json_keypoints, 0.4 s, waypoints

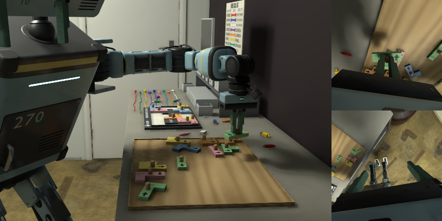R 411 -232 414, 0 0 -100, 0 -100 0, 110. L 525 430 100, 0 0 -100, -68 -73 0, 12. Base. Camera 950 -638 444, -53 81 -24, 83 55 0
{"right": {"points": [410.5, -232.4, 534.0, 410.7, -167.3, 414.0, 410.7, -297.3, 413.9]}, "left": {"points": [524.9, 429.8, 219.9, 514.0, 418.1, 99.9, 535.4, 441.3, 99.8]}, "base": [0.0, 0.0, 0.000]}

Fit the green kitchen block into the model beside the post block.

{"right": {"points": [410.6, -232.5, 534.0, 410.8, -167.4, 414.0, 410.8, -297.4, 413.9]}, "left": {"points": [429.2, 538.4, 219.9, 423.8, 529.3, 99.9, 432.1, 547.5, 99.8]}}
